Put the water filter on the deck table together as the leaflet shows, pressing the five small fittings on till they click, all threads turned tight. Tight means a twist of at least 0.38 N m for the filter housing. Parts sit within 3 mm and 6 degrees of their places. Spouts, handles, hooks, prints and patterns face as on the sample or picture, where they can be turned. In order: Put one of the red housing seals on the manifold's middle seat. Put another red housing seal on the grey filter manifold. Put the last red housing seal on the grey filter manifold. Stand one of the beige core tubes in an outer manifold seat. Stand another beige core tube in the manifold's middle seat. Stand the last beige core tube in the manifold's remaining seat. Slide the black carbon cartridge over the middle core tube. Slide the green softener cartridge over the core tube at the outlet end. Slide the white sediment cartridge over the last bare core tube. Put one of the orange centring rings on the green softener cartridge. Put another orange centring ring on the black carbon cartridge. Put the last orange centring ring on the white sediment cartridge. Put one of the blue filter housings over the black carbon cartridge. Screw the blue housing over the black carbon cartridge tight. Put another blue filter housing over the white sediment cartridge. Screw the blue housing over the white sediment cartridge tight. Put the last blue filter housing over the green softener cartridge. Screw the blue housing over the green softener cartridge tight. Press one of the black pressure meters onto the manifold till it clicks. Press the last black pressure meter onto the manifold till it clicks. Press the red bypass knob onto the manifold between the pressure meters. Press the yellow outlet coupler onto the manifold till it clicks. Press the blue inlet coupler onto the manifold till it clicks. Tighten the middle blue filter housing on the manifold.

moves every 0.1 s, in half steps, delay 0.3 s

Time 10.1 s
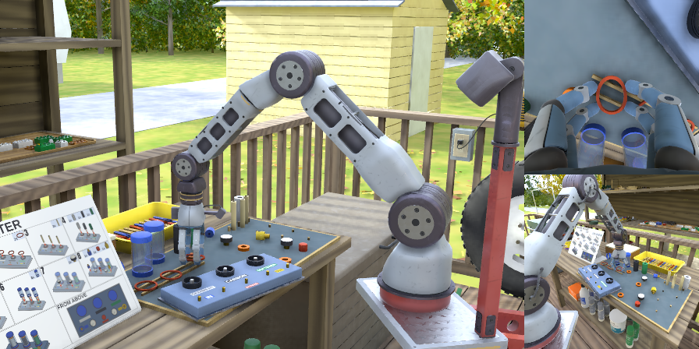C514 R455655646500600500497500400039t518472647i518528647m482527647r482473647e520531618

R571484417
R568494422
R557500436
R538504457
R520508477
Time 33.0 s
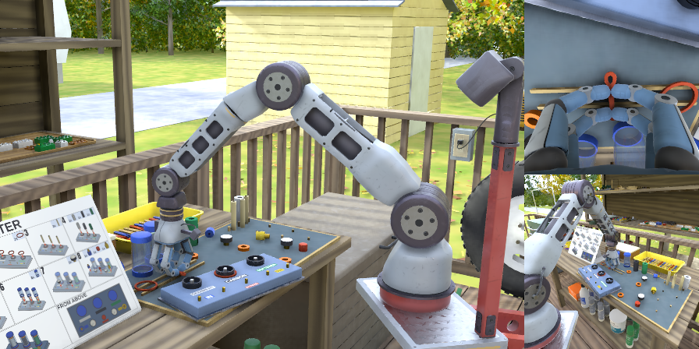C514 R444662631499600500448499415000t518491631i518507632m482507632r482493632e512537611

Rt500488501m500516500r500484500
Rm500506500r500494500
Rt500499499
hold
hold
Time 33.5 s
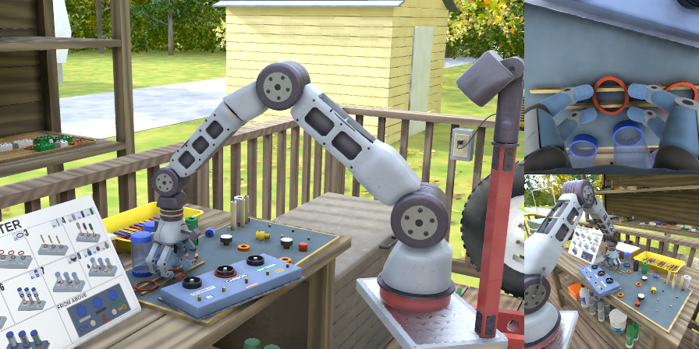C514 R444662631499600500448499415047t518468633i518531632m482532632r482468632e512537611

R500484500
R500468500
R500464500
R500472500
hold
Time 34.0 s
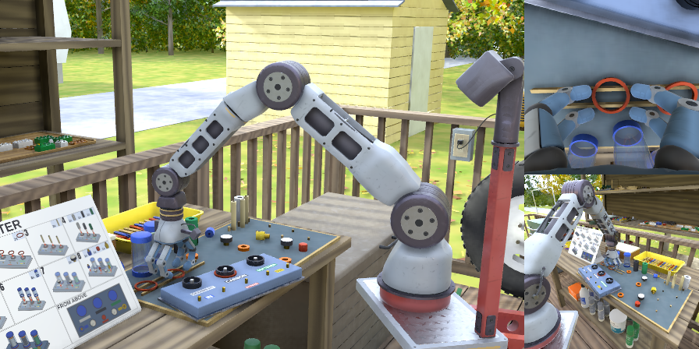C514 R444662631500600499448499415050t518467632i518533632m482533632r482467632e513536611

R500496500
hold
hold
Rt500499502i500502502m500502502r500498502
Rt500491508i500511509m500511509r500490509
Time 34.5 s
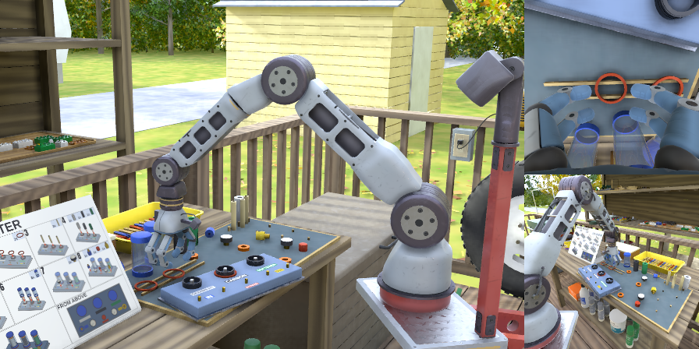C514 R444655631499600500448499415050t518467632i518533632m482533632r482467632e515534610

Rt500477514i500525515m500525515r500475515
Rt500467513i500533513m500532513r500467513
Rt500471506i500528506m500528506r500471506
Rt500481500i500517500m500517500r500483500
Ri500507499
Ri500503500
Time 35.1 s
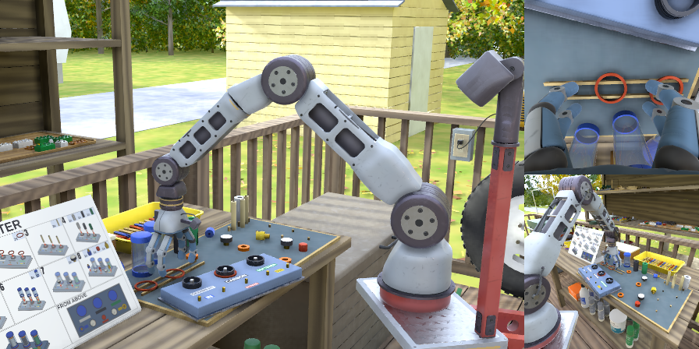C514 R444655631499600500448499415108t518439647i518562647m482562647r482437647e515534610

Rt500499500
Rt500504500i500498500m500498500r500501500
R500498500500496500500t500510500i500493500m500495500r500505500
R500496500500490500500t500513500i500491500m500491500r500508500
R500494500500488500500t500511500i500490500m500490500r500510500
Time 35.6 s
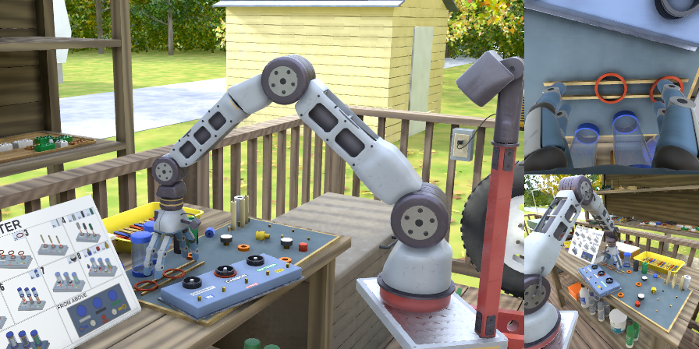C514 R444655631499600500448499415126t518426646i518574647m482573646r482427647e515534610

R500496500500486500500t500508500i500490500m500489500r500511500
R500494500500484500500t500505500i500489500m500490500r500511500
R500494500500480500500t500504500i500489500m500489500r500511500
R502492501500476500500t500504500i500489500m500489500r500511500
R502492501501476498500t500506500i500489500m500488500r500511500
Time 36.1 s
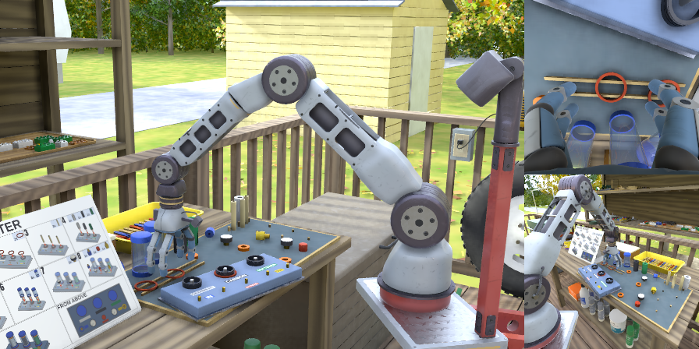C514 R444654631500600499456499410102t518442647i518560647m482560647r482440647e515533610

R500490500501476498500t500507500i500489500m500488500r500511500
R500492500500478500500t500508500i500488500m500488500r500512500
R500494500500480500500t500508500i500488500m500489500r500512500
R500494500500480500500t500508500i500495500m500495500r500505500
R501496498500482500500t500508500i500495500m500496500r500505500
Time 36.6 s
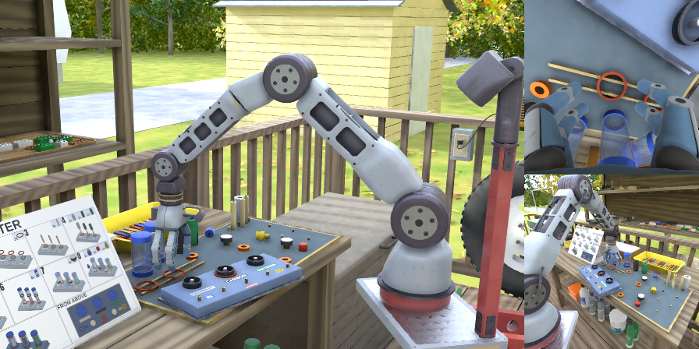C514 R444652631500600500477500403077t518451647i518544647m482543647r482456647e516532610

R500494500500486500500t500509500i500498500
R500496500500490500500t500505500
R500498500500494500500t500501500
R500498500500494500500t500503500i500493499m500493499r500507499
Rt500501500i500499500m500499500r500501500
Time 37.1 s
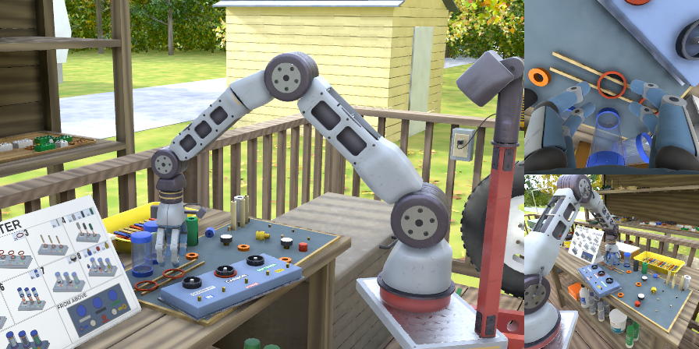C514 R444651631500600500492500400055t518463647i518534647m482535647r482466647e517532610

R500498500500496500500t500503500i500497500m500497500r500503500
Rt500501500i500503500m500503500r500497500
hold
hold
hold
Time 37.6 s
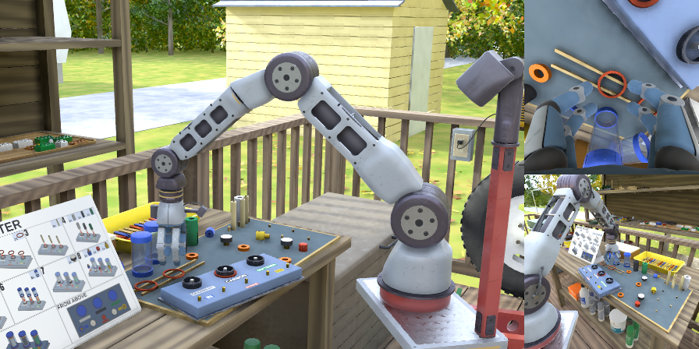C514 R444650631500600500497500400049t518466647i518531647m482531647r482469647e517531610

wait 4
R502514499
R502530499502498501500
R500542500
R500542500
R500534500
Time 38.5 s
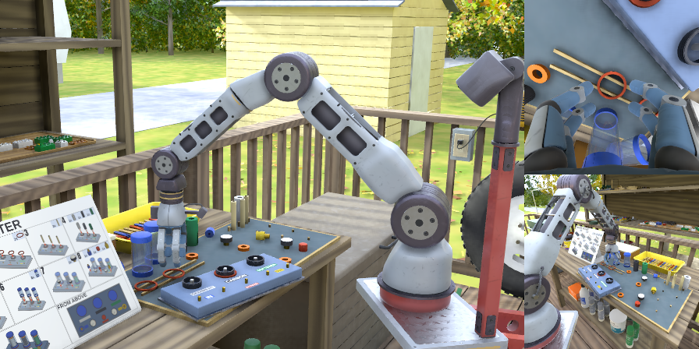C514 R444652631500600500497500400052t518466647i518534646m482534646r482466646e517532610

R500524500
hold
R500502500
hold
Rt500504500i500497500m500497500r500503500
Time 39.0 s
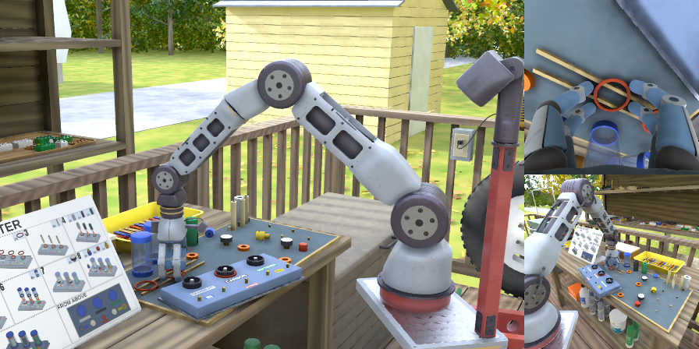C514 R444661631500600500498500400052t518466647i518534646m482534646r482466646e513536611

R500500500t500505500i500495500m500495500r500505500
Rt500505500
Rt500501500i500499500m500499500r500501500
Rt500502500i500498500m500499500r500502500
Rm500498500
hold
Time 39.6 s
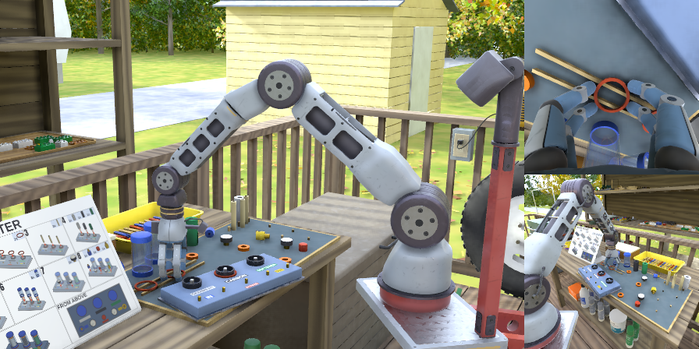C514 R444661631500600500497500400043t518471647i518530647m482530646r482470647e513536611

Rt500501500i500498500r500502500
Rt500501500
Rt500502500i500498500m500499500
Rr500501500
R500492500t500501500m500499500
R501478498t500499500i500501500
R504464493t500498500m500501500r500499500
R507458485
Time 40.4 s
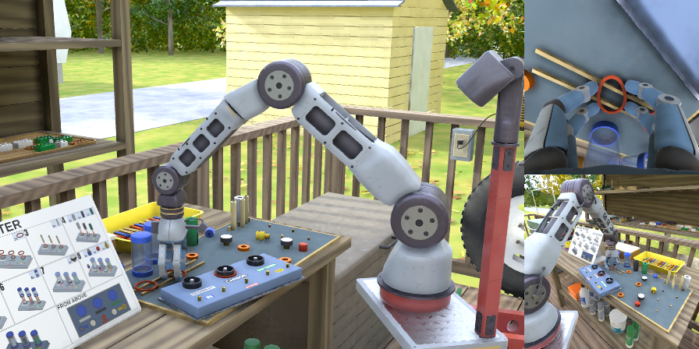C514 R444661631500600500498500400037t518474647i518527647m482528646r482473646e513536611

R516458469
R529458446r500499500
R540466424
R547480408
R549494408498500499500
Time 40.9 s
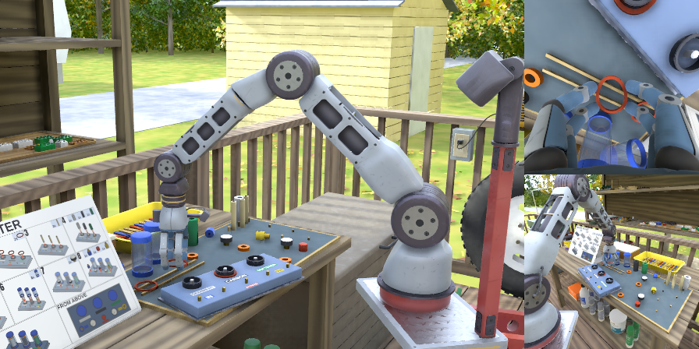C514 R446652628500600500497500400040t518472647i518528647m482528646r482472647e518530608

R544498417
R531502438
R517506463
R508510486
R504508495
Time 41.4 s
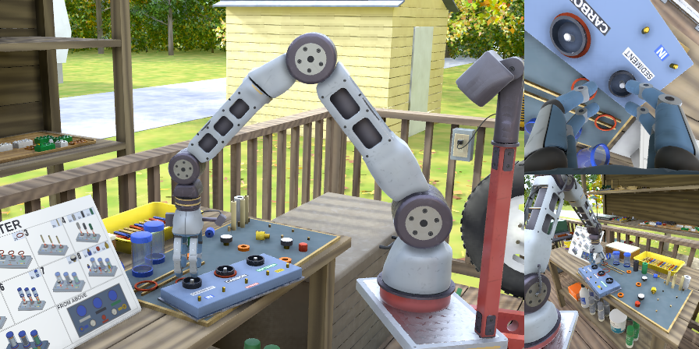C514 R458647604500600500498500400040t518472647i518528647m482528646r482472647e527521596

hold
hold
hold
hold
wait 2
R500492500
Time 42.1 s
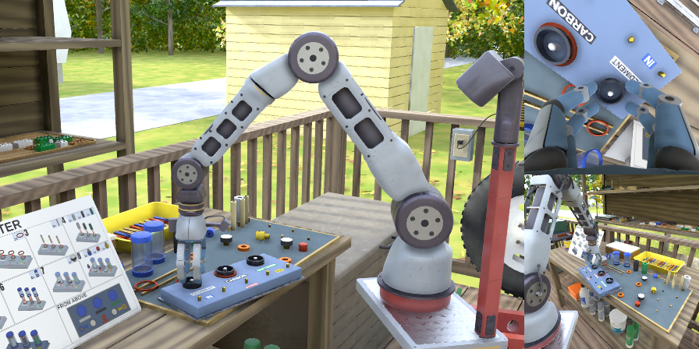C514 R460649601500600500498500400040t518472647i518528647m482528646r482472647e528520594

R500486500
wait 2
R500500500
hold
Rt500499500
Rt500493502i500507502m500507502r500493502
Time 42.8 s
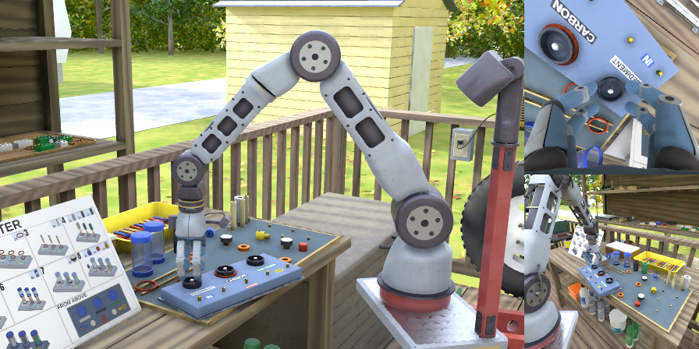C514 R460647601500600500498500400040t518472647i518528647m482528646r482472647e529519594

Rt500479504i500522504m500521504r500479504
Rt500466502i500536502m500536502r500464502
Rt500461498i500538498m500538498r500462498
Rt500474496i500527496m500527496r500473496
Rt500487497
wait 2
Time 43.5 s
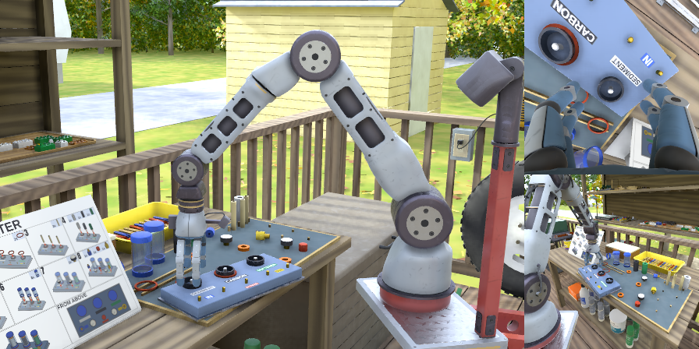C514 R460647601500600500498500400106t518439650i518560650m482560650r482440650e529519594

hold
R497496510500508500500t500503500i500499500m500498500r500501500
R495494517500514500500t500507500i500495500m500495500r500505500
R493492523500516500500t500509500i500492500m500492500r500508500
R492494525500518500500t500510500i500490500m500490500r500510500
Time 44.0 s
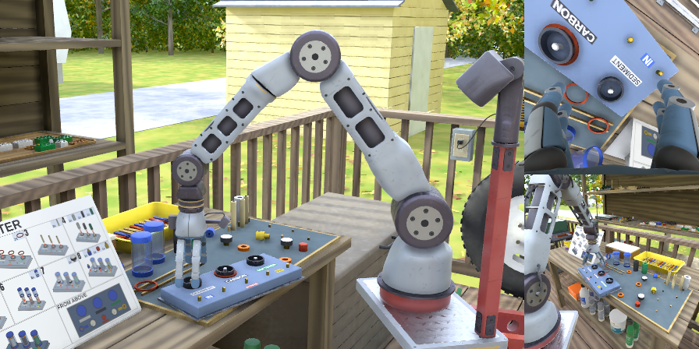C514 R460647601500600500498500400126t518426647i518574647m482574647r482427647e529519594

R489494530500524500500t500509500i500489500m500489500r500511500
R487494536500528500500t500507500i500489500m500489500r500511500
R488496540500530500500t500505500i500490500m500489500r500511500
R488500538500532500500t500505500i500490500m500489500r500511500
R487508536500534500500t500506500i500489500m500489500r500511500
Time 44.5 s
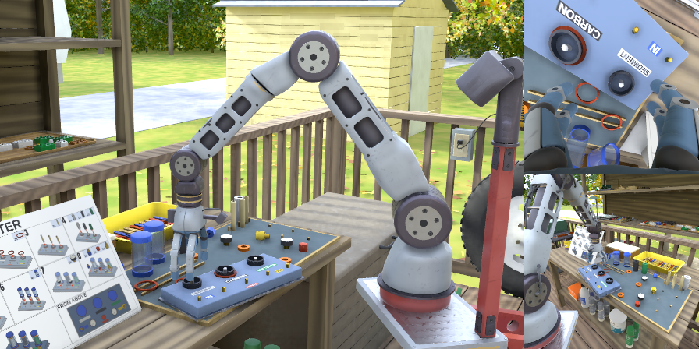C514 R458645607500600500481500402108t518439647i518562647m482562647r482438647e528520597

R490516534500534500500t500507499i500489497m500489495r500511495
R491520531500532500500t500508499i500489493m500489491r500511491
R492522525500530500500t500508499i500490489m500489487r500511487
R493526517500526500500t500508496i500492489m500496493r500504493
R495526511502522501500t500509492i500496493m500496493r500504493
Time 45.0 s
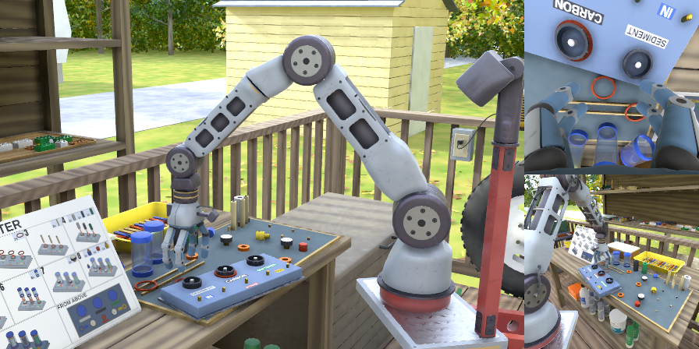C514 R455646616500600500453500412082t518448647i518546647m482545646r482455646e525522602

R498524508502518501500t500509490i500497495
R498518506500514500500t500505493i500498497
R498512506500510500500t500503495
R499510504500508500500t500503495
Rt500503498i500499499m500498499r500502499
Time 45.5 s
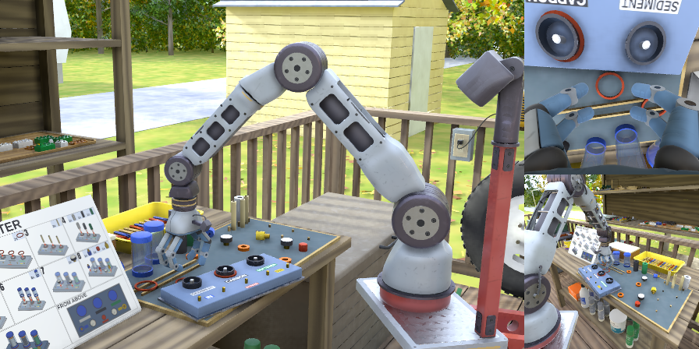C514 R453653621500600500434500425056t518462639i518534634m482533633r482467633e521526604

R500504500500502500500t500499502
R500502500500502500500t500501499i500501500m500500499r500500499
R500504500i500501500m500501500r500499500
hold
hold
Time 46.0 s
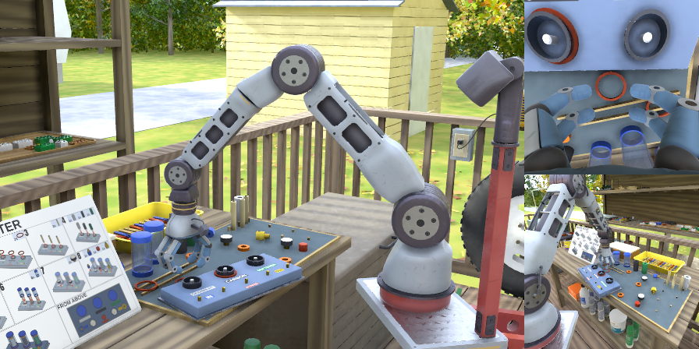C514 R453655622500600500430500429049t518467633i518532631m482532631r482468631e520527605

hold
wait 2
R502510501500490500500
R504522499500482500500
R502532499500484500500
R500532500500492500500
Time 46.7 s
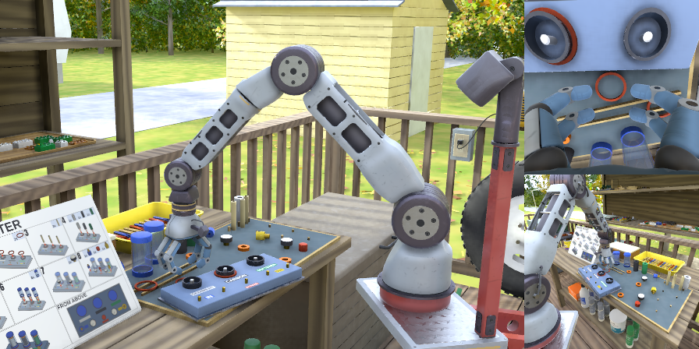C514 R453656622500600500429500429049t518468632i518532631m482532631r482468631e520528605

R500528500
R500522500
hold
hold
R500500500
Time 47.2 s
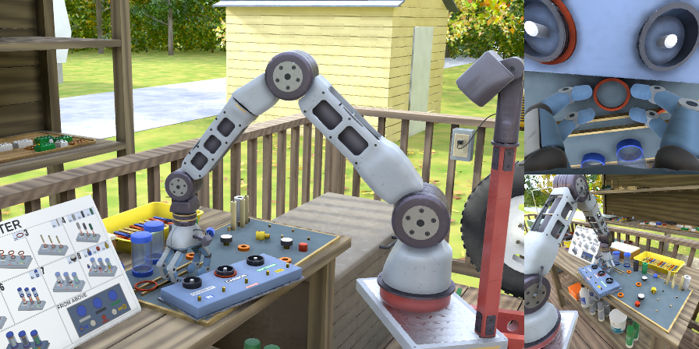C514 R453663622500600500437500423049t518468632i518532631m482532631r482468631e517531606

hold
hold
R500504500
R500508500
R500510500
R500508500
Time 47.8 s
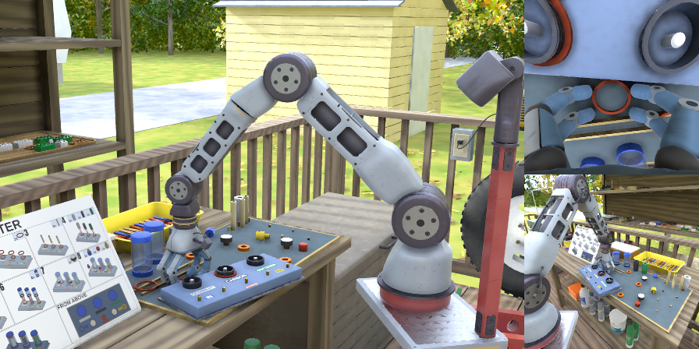C514 R453664622500600500437500423049t518468632i518532631m482532631r482468631e516532606

R500500500
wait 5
Rt500501499i500498500m500498500r500502500
Rt500504499i500495500m500495500r500505500
R500502500
Rt500503500i500495500m500496500
Rt500504500i500495500m500495500r500506500
Rt500506500i500495500m500495500
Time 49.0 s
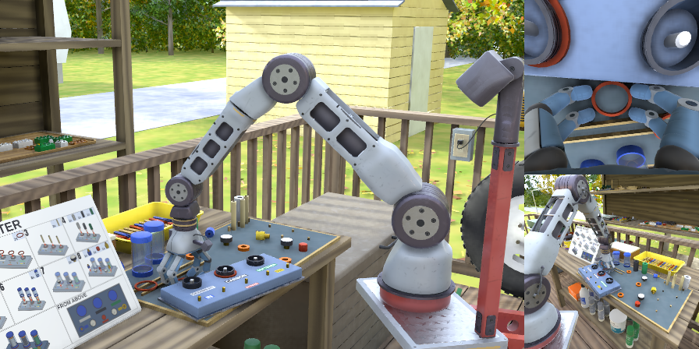C514 R453665622500600500437500423046t518469631i518531631m482531631r482469631e515532606

R500502500t500505500i500495500m500495500r500506500
Ri500495500m500495500r500505500
Rt500502500i500495500m500495500r500505500
Rt500502500i500495500m500495500r500505500
Rt500503500i500494500m500494500r500505500
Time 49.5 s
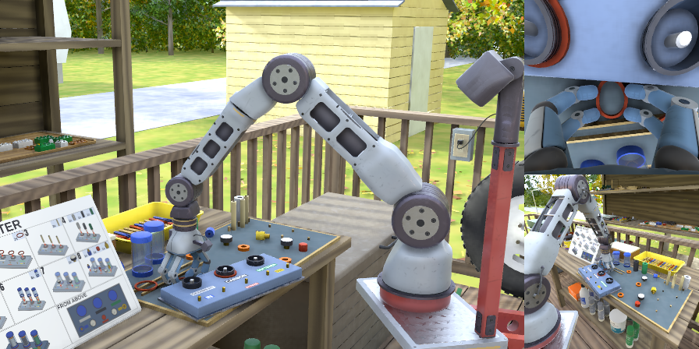C514 R453665622500600500437500423033t518476631i518524631m482524631r482475631e515532606

R500504500t500503500m500494500r500505500
Rt500504500i500494500m500494500r500506500
R500502500t500504500i500494499m500494499r500506499
Ri500499499m500494499r500506499
Rt500503500m500494499r500506499
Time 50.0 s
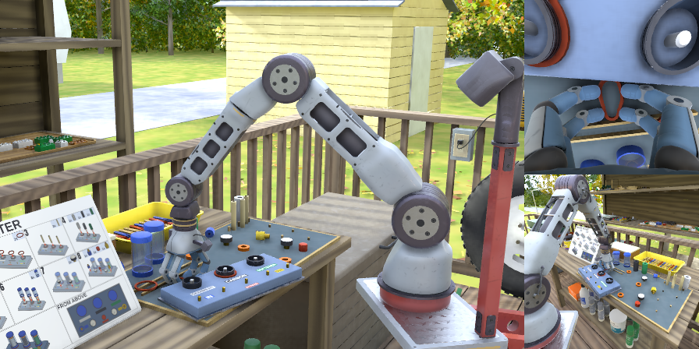C514 R453665622500600500437500423026t518478631i518520631m482518631r482481631e515532606

Rt500504501m500495500r500505500
Rm500495500r500505500
Rt500499501m500495500r500505500
Rt500498500m500494499r500506499
Rm500494499r500506499
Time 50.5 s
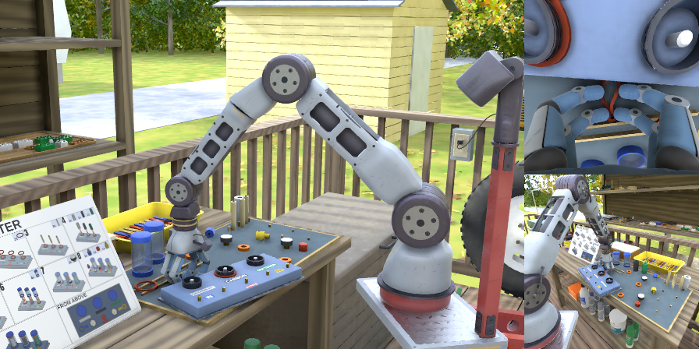C514 R454665622500600500437500423018t518483630i518517631m482510631r482488631e515532607

Rm500494499r500504499
R501502498t500502500i500499500m500497498r500503498
Rt500505499i500495498m500494496r500507496
Rt500506498i500494497m500493495r500508495
Ri500495498
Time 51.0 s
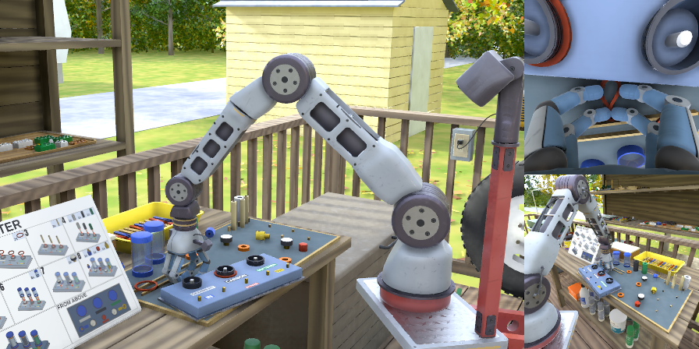C514 R454665622500600500437500423020t518482630i518518630m482506632r482491632e515532606

Rt500503499r500508496
Ri500498500m500492496r500509496
hold
Rt500501500i500498500
hold
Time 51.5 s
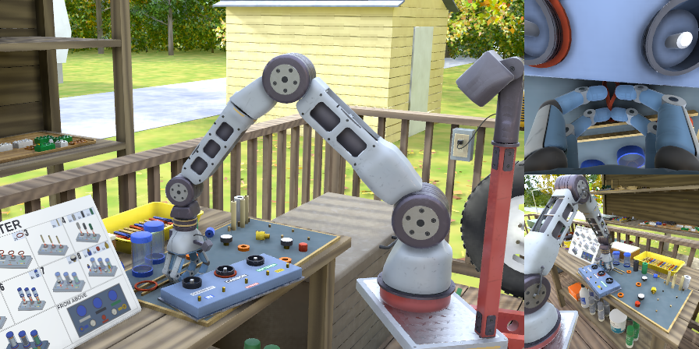C514 R454665622500600500437500423009t518488629i518513628m482506631r482491631e515532606

Rt500502500
Rm500491495r500510495
Ri500499500
hold
R498504499t500501500
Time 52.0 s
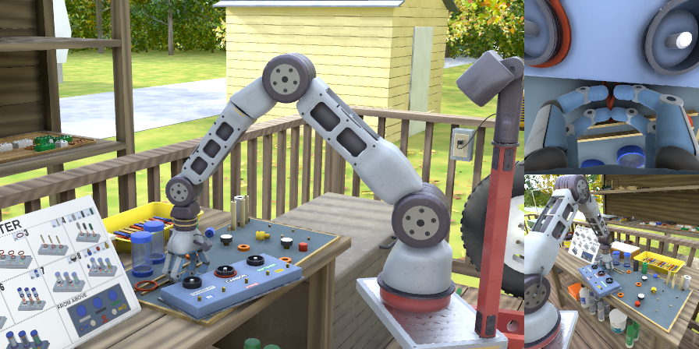C514 R454665622500600500437500423006t518489629i518511628m482506632r482491632e515532606

hold
R500502500i500499500
Rt500501500
hold
Rr500511495
hold
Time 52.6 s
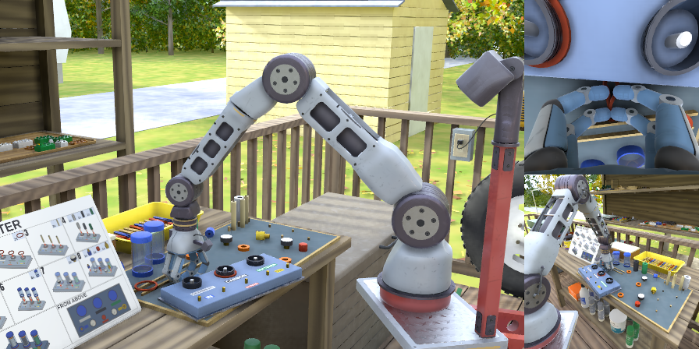C514 R454665622500600500437500423004t518490629i518510628m482506632r482491632e515532606

Rt500501500m500490495
hold
Ri500499500
R500500500
R500498500t500501500
R498498499
R498496499i500499500
R500492500t500501500r500511495
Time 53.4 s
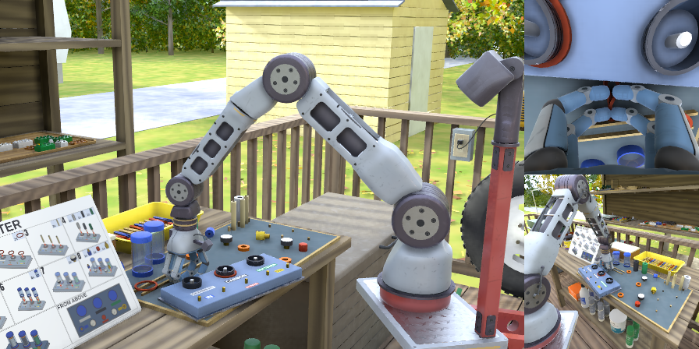C514 R454665622500600500437500423003t518491629i518509628m482506632r482492632e516532606

R500488500m500489495
R500486500m500489494
R500486500i500499500r500511494
Rt500501500r500512494
hold
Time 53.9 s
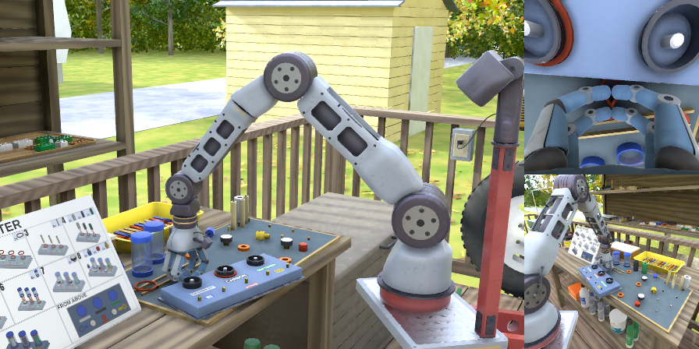C514 R454664622500600500437500423000t518492629i518508628m482506633r482492633e516531606

hold
R489492507500498500500
R479486514500496500500r500512493
R472490523500490500500
R473498525500486500500
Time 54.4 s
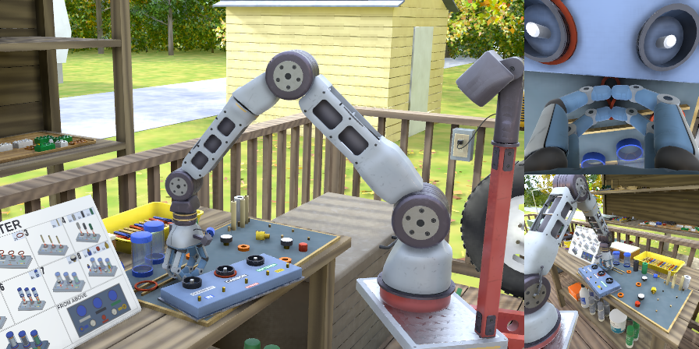C514 R454662622500600500437500423000t518493629i518508628m482506634r482493634e517530606

R473504525500484500500
R474506523500486500500
R477510520500490500500
R483514514
R489510507
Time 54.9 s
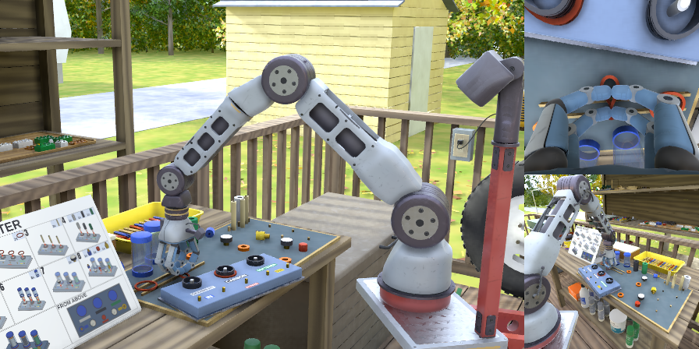C514 R447660627500600500444500417000t518493629i518508628m482506634r482493634e515534609

hold
hold
hold
Rt500498500i500501500m500492494r500509494
Rt500489503i500511503m500506498r500495498
